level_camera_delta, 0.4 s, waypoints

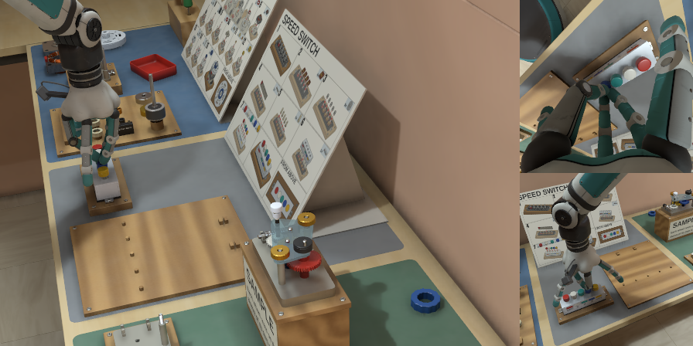R -348 754 1407, 1 100 0, 96 -1 28, 0, tips 0 -7 144, 102 -33 138, 5 7 148, -8 4 149, -101 -33 138. Camera 1642, -3 50 87, 100 6 0

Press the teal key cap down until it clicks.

R488498518500500500500t500507497i500500500m493494495r508496496l498499499
